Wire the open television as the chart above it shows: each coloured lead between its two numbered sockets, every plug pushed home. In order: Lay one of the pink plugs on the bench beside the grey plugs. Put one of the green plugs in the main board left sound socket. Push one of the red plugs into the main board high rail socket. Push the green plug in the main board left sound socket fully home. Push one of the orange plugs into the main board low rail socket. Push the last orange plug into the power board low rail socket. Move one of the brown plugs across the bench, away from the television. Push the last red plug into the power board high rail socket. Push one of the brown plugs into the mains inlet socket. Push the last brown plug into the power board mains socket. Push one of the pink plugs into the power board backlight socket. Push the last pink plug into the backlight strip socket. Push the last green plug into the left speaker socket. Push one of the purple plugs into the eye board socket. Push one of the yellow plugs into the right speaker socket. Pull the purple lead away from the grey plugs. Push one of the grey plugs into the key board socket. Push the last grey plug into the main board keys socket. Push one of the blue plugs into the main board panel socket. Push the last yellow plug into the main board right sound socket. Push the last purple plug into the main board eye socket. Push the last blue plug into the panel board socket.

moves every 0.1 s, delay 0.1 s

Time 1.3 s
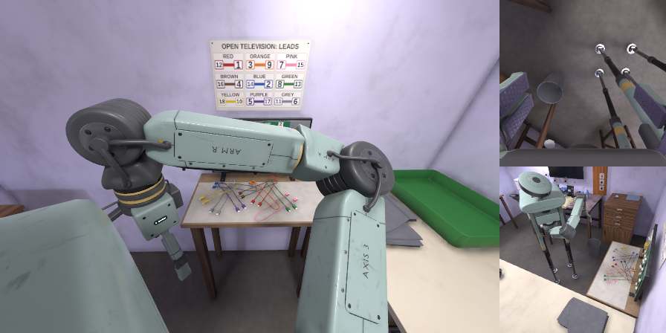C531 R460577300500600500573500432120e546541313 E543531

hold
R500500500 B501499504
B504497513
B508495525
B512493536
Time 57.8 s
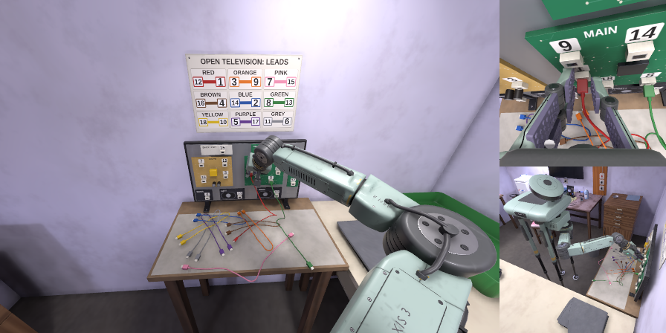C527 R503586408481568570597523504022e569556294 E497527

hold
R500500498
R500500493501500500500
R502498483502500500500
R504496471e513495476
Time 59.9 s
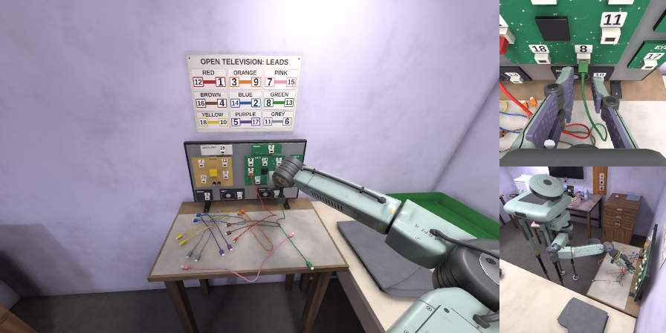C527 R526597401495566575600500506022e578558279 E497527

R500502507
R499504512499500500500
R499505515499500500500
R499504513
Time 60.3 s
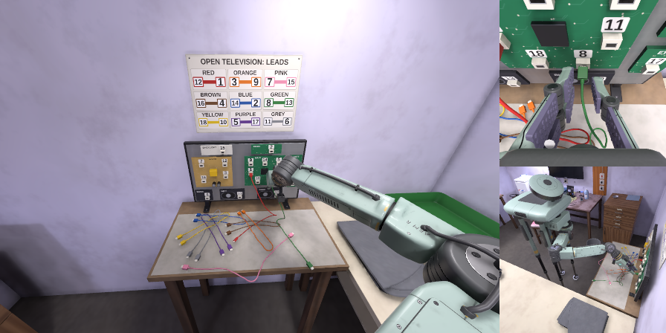C527 R526598405496566575600500506022e577559282 E497527

R499503509
R500501505500500500500
hold
hold
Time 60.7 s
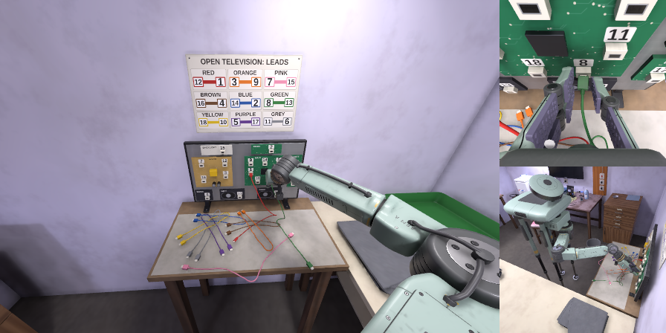C527 R526599408496567574600500506022e576560286 E497527

hold
R500500500500500500478
hold
hold
hold
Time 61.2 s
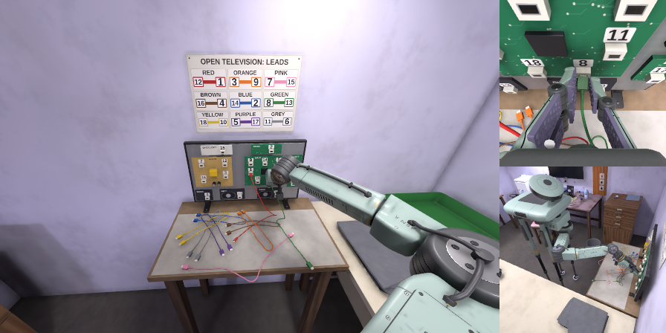C527 R526599408496567574600500506014e576560286 E497527

hold
hold
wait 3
R499499499
R499499500501500500500
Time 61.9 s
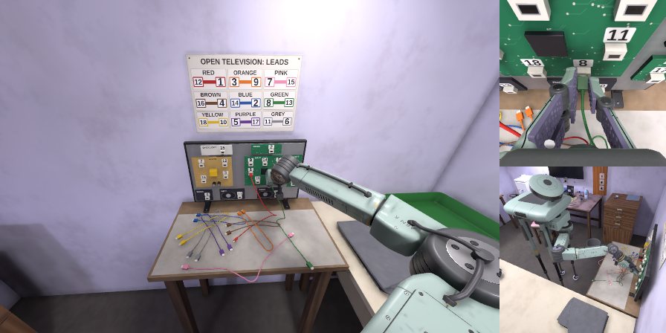C527 R526599408496567574600500506013e576560286 E497527

R499499501504500500500
R499500502505499501500e503503496
R499500503505499501500
R499499504
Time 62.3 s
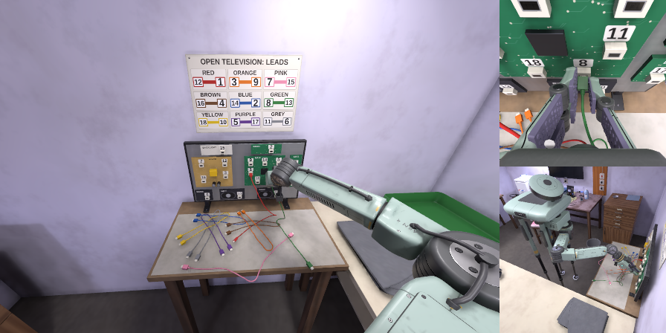C527 R525600408495564577600500506013e577561285 E497527

R499499505
R499499506
R499499507
R499499508
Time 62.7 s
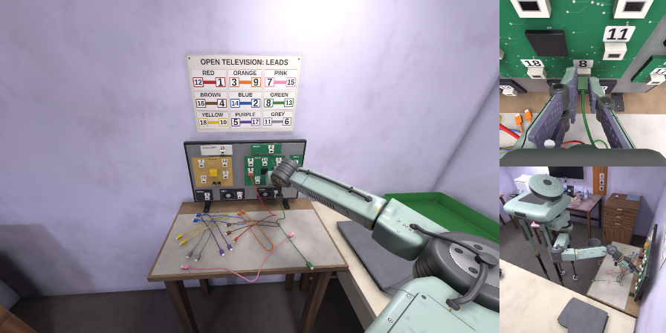C527 R525600409495563577600500506013e577561285 E497527

R498499509
R498500509
hold
hold
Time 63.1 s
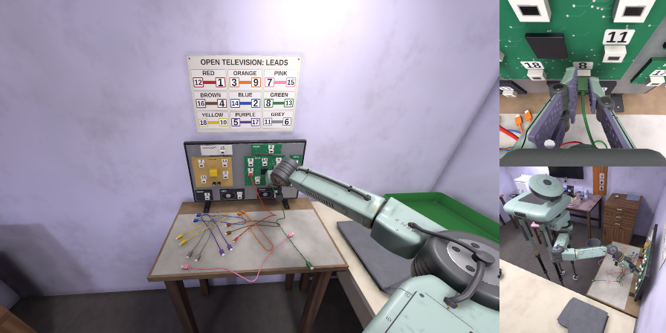C527 R525599409496563577600500506013e576561286 E497527

R499500507500499500500
R498499505499499500500
R498499504499500500500
R499500502
hold
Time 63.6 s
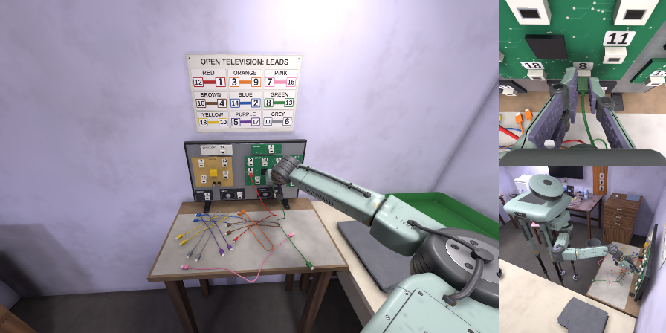C527 R525599409496565575600499506013e576560286 E497527

hold
R500500500500500500500
hold
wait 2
R500500500500500500510
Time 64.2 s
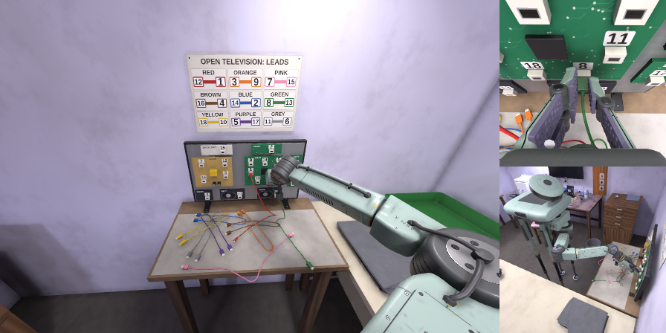C527 R526599409496565576600499506013e576560286 E497527

R500500500500500500509
hold
hold
hold
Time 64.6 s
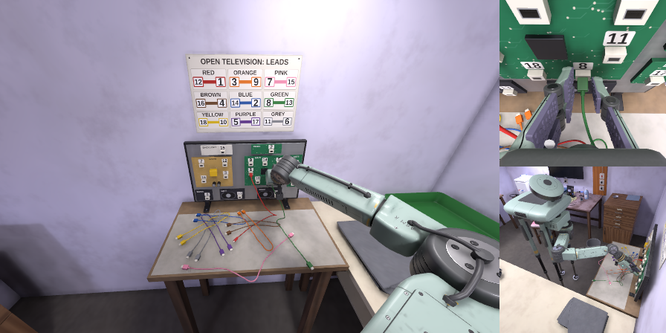C527 R526599409496565576600499506022e576560286 E497527

R500499496
R500498491
R501496479501500500500
R502494467e511494472
R503493455e513491461
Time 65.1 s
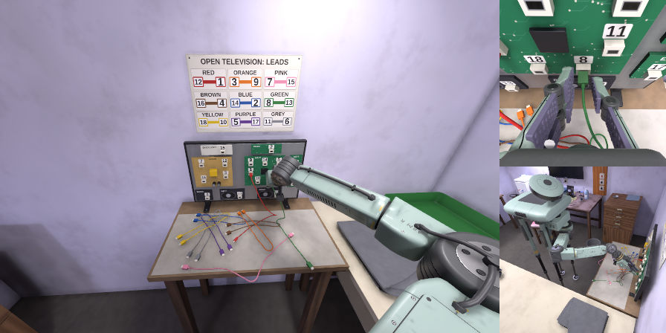C527 R526598404496565576600499506022e578560282 E497527

R503493449e513492456
R499496447499499501500e512496455
R492498450498497502500e508497460
R479505460497495502500e505499475
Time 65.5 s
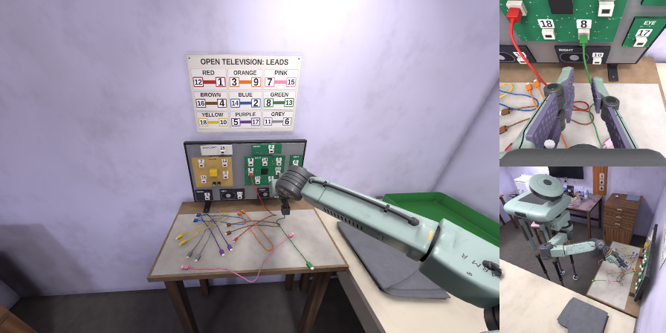C527 R526596384495564577600500506022e583557264 E497527

R466510469496493503500e502501492
R456515477495491504500e500503507
R451517482495489504500e499505516
R454518492494489504500e497507526
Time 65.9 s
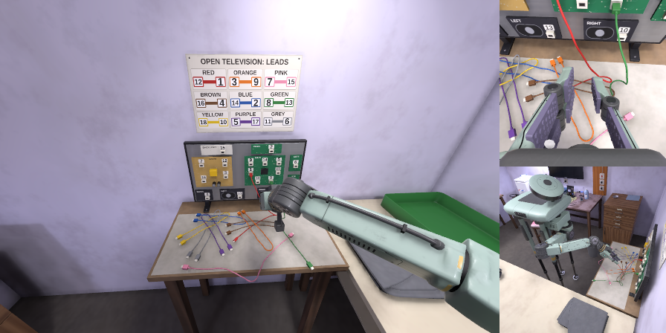C527 R514599370486567573599504516022e584557259 E497527

R461520505494489504500e495510532
R472521524494489504500e493514538
R481522540494489504500e490518543
R486522549494489504500
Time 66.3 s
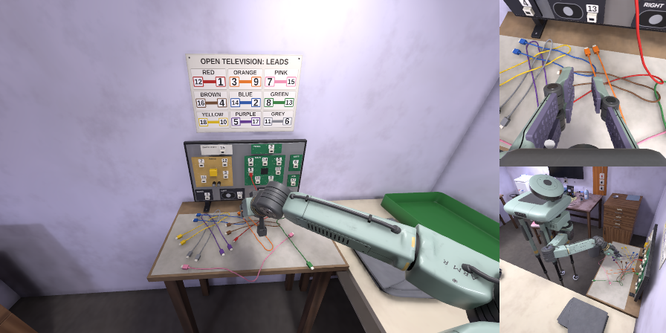C527 R497607372471572563595511530022e582561272 E497527

R489523551495490503500
R491524546496491503500
R493525535497493502500e485525531
R496521521498496501500e491515517
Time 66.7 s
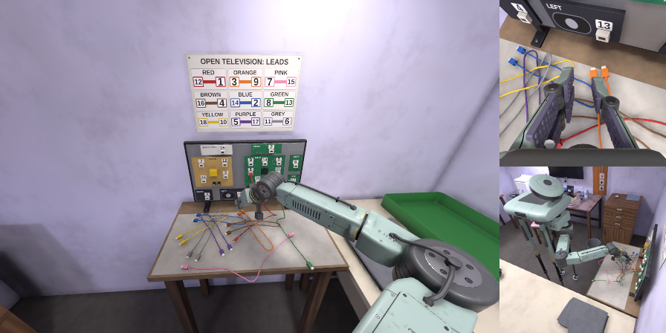C527 R492617392458575552588519543022e576573291 E497527

R499516510e495510509
R501509503e499505502
R501503502501500500500e500501500
hold
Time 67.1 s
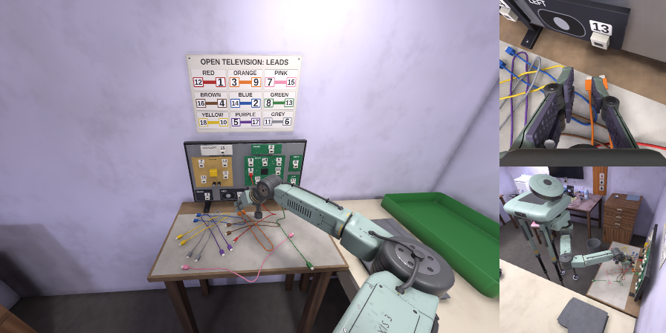C527 R491624398456575548586521546022e573578297 E497527

hold
hold
R505506503499497499495
R510512506498495499500
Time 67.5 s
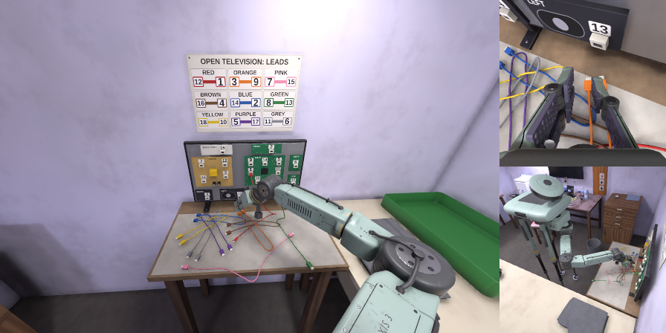C527 R491624398456575549586521547022e573578297 E497527

R513518508498494499500
R513520508498493499500
R508517505
R503512503
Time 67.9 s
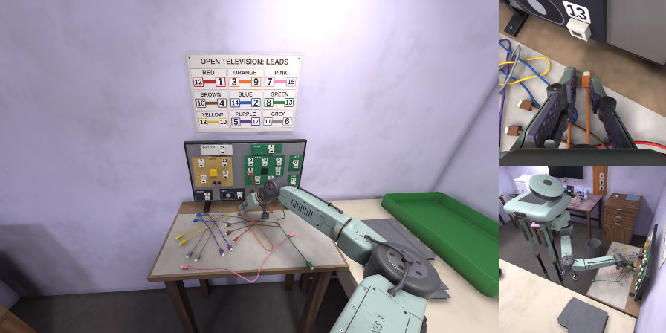C527 R496632402452577542582521554017e572584298 E497527

R500506501
hold
R498501502
R496501503500500500483
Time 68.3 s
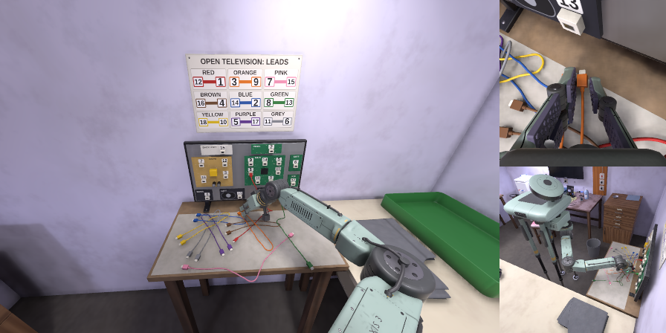C527 R496634402452577542582521554017e572587299 E497527

R497501503
hold
hold
hold
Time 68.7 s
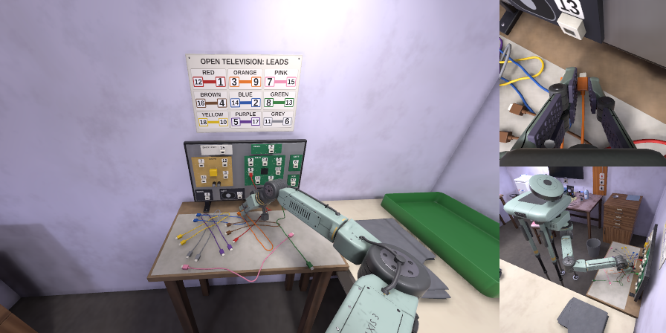C527 R495634403452577542582521554014e571587300 E497527

hold
R500499499e501495499
R502496496
R505491493
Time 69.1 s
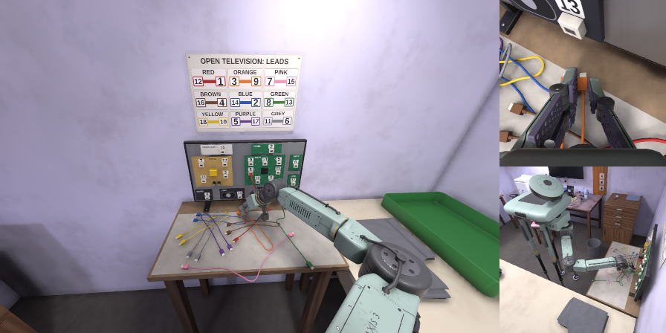C527 R495634403452577542582521554013e571586300 E497527

R508486489
R510484486
R510485487
R507488490
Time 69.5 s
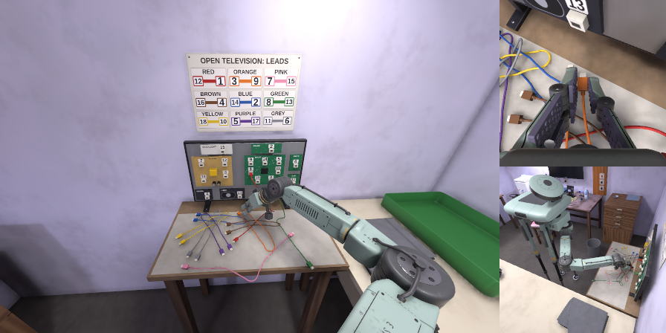C527 R499628398453577542582521554013e574583295 E497527

R503494494
hold
hold
hold
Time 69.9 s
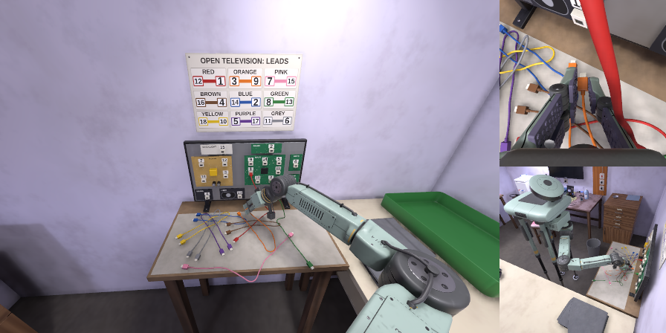C527 R500626396452577542582521554013e576582292 E497527

hold
hold
hold
hold
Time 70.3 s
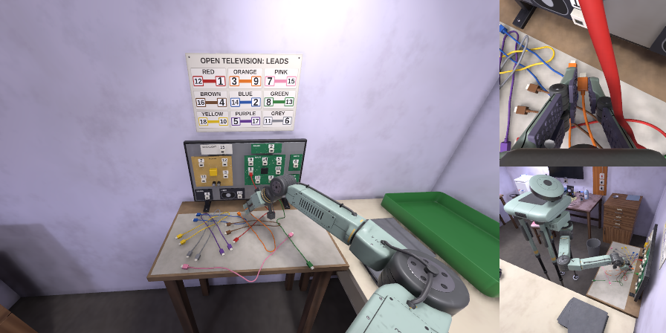C527 R500626396452577542582521554013e576582293 E497527

hold
hold
hold
hold
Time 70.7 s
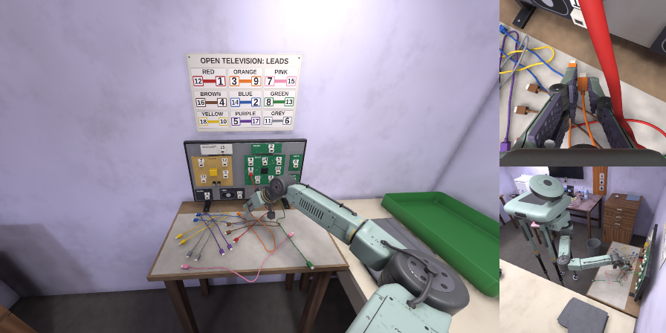C527 R500626396452577542582521554013e576582293 E497527

hold
hold
R500493499501501500500
R499483497501504500500e501485497
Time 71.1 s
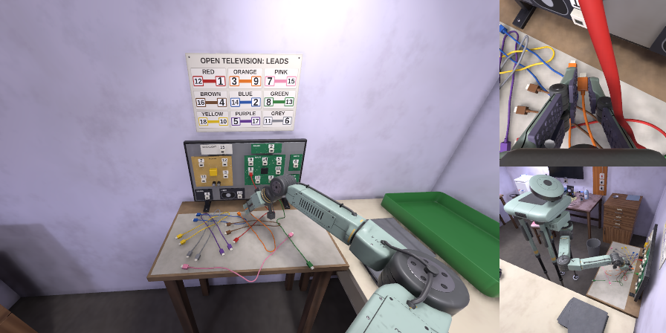C527 R500626396452577542582521554013e576582293 E497527

R497471490501508500500e504473490
R495462482501511501500e506466483
R493457473502513501500e507461476
R492457468502514501500e505459473
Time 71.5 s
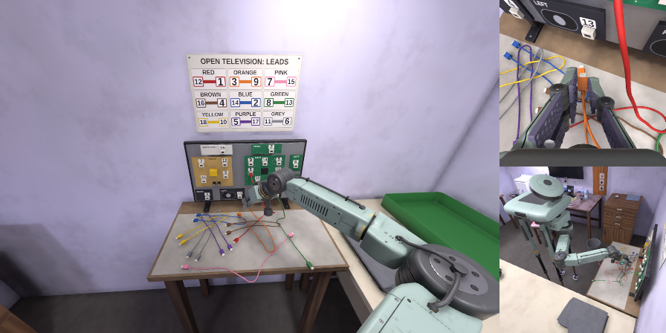C527 R499613390458576550588520543013e577573288 E497527

R494458473502514501500e500460477
R499459485502514501500e497468484
R506456502502515501500e495482497
R512455517502515500500e492489508
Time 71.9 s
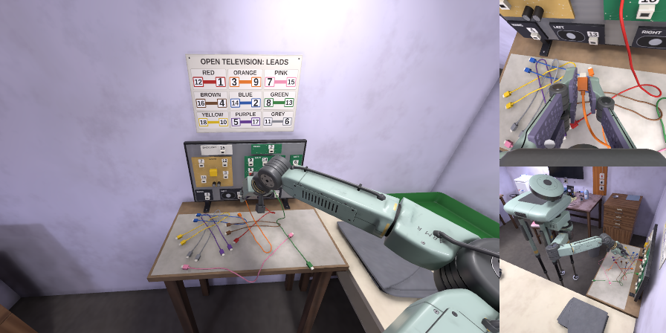C527 R497595381469574560595520524013e578556279 E497527

R514459526502514500500e491497517
R513462530502513500500e488494519
R509473529502509500500e488498521
R505483528501506499500e489505523
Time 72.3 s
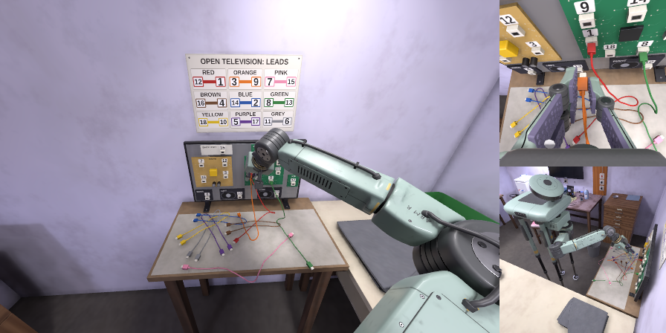C527 R503578392481572567598520506013e574553284 E497527

R502493522501503500500e492509519
R501498515
R500500507
hold
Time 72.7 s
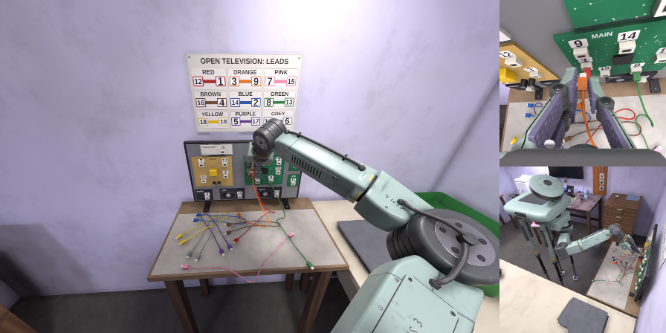C527 R504575400483572568598520503013e571555292 E497527

hold
hold
hold
hold
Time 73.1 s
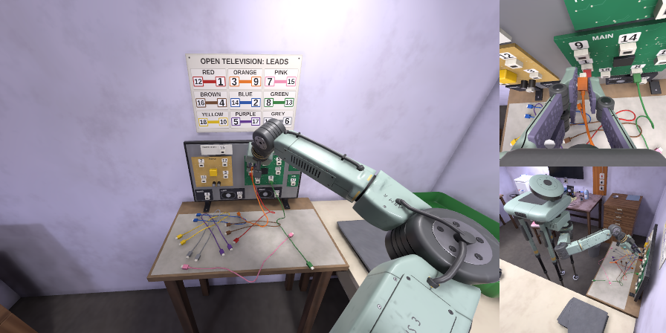C527 R503575400483571568598520503013e570555292 E497527

hold
hold
hold
hold
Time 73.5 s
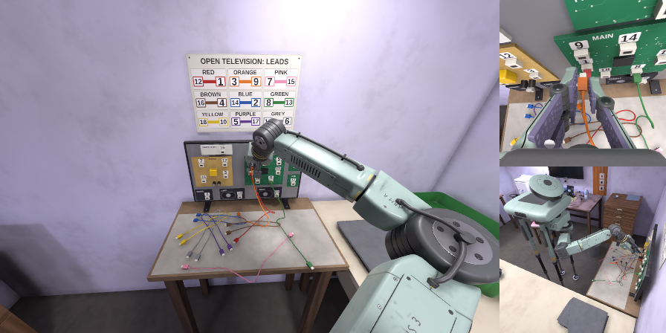C527 R503575400483571568598520503013e570555292 E497527

hold
hold
R500500501
R500500503
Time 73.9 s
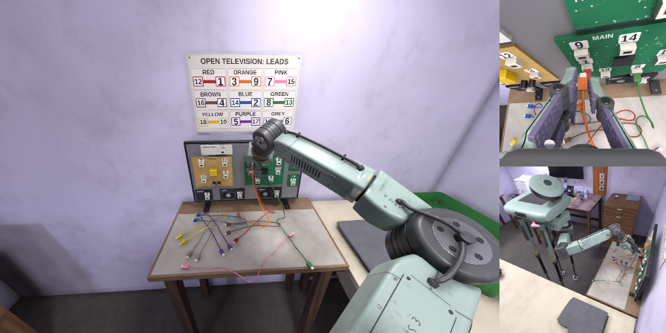C527 R503575400483571568598520503013e570555292 E497527

R500500505
R500500506
R500500506501500500500
R499500505
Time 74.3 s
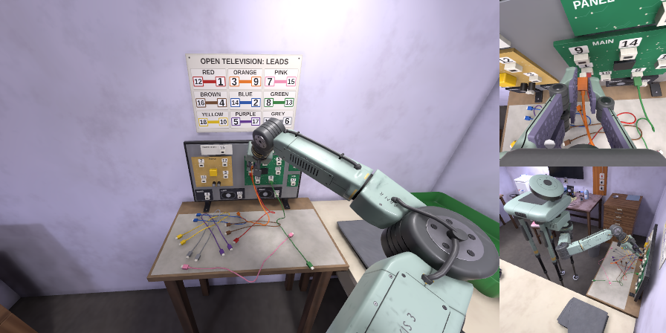C527 R503575402483571568598520503013e569556294 E497527

R499500505
R499500506
R500500506
R500500505
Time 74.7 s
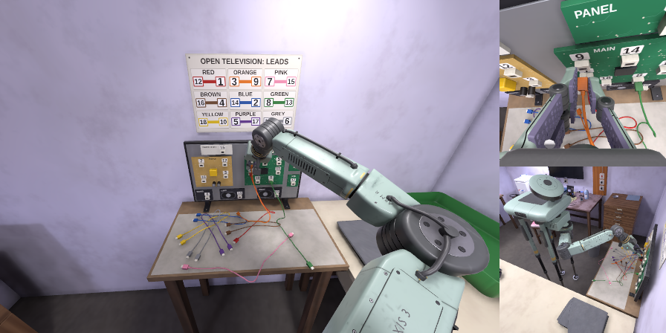C527 R503575405483571569598520503013e569556295 E497527

R500500505
R500500505
R500501504
R500501504501500500500
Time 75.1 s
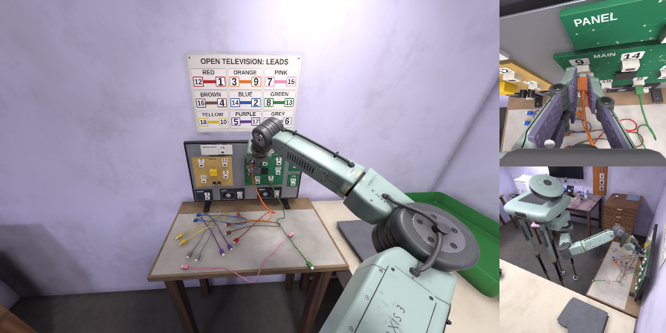C527 R503575406483571568598520503013e568556297 E497527

R499501505503500500500
R499501506504501500500
R500502506505501500500
R500502507
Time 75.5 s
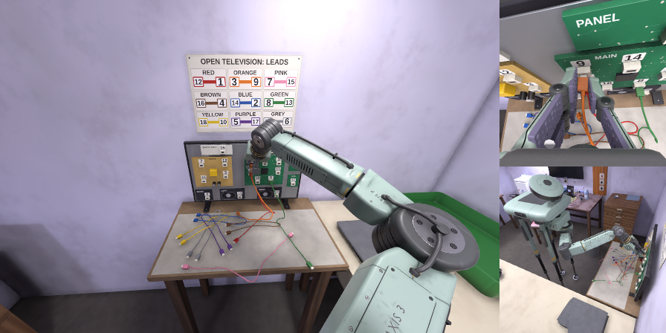C527 R503575407484569570598520503013e568557297 E497527

R500501508
R500502509
R500502507e499498501
R500502508
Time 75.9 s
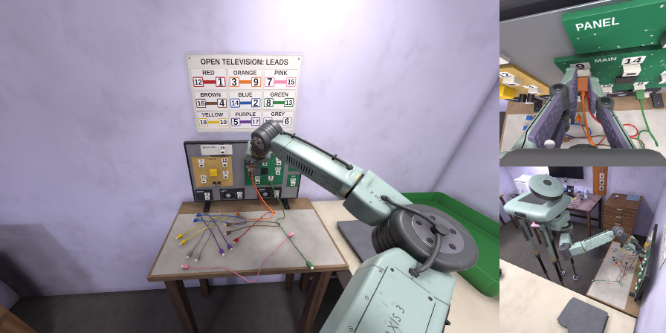C527 R503575408484568571598520504013e568557297 E497527

R500502509
R499503510
R499503511
hold
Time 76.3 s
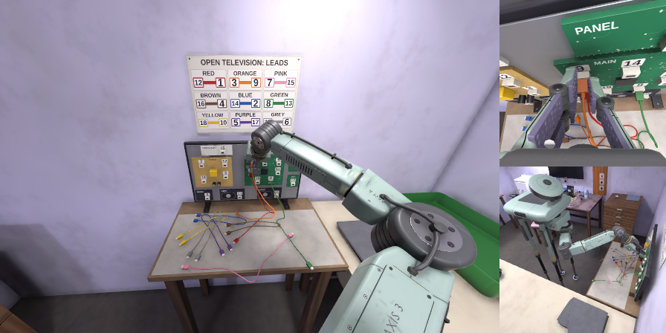C527 R503575409484569571598519504013e567557298 E497527

R500502502500500500500
R499502501501501500500
hold
R499502502
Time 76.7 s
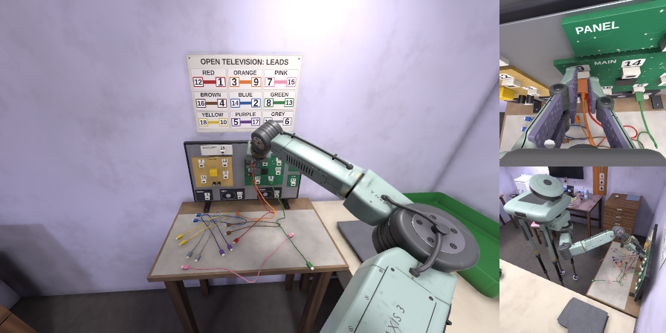C527 R503575408484568572598519503013e568557297 E497527

hold
hold
hold
hold
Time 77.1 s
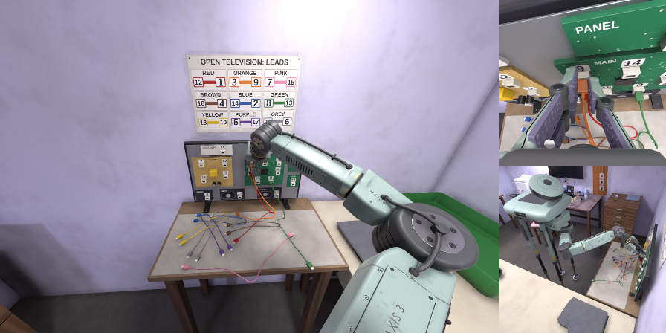C527 R503575408484568572598519503013e568557297 E497527

hold
hold
hold
hold
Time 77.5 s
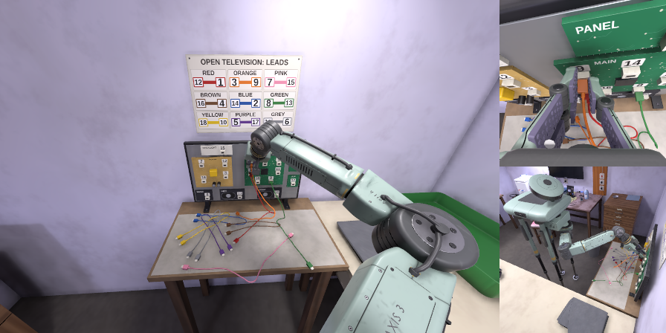C527 R503575408484568572598519503013e568557297 E497527

hold
hold
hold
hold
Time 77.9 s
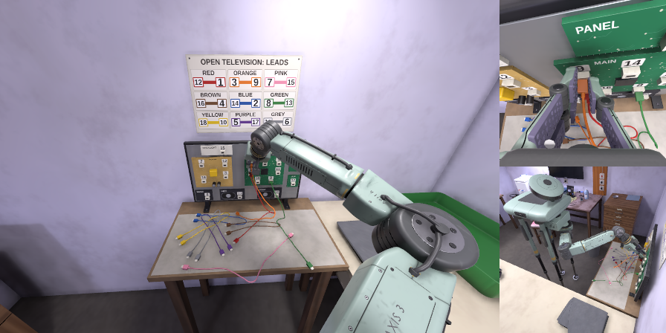C527 R503575408484568572598519503013e568557297 E497527

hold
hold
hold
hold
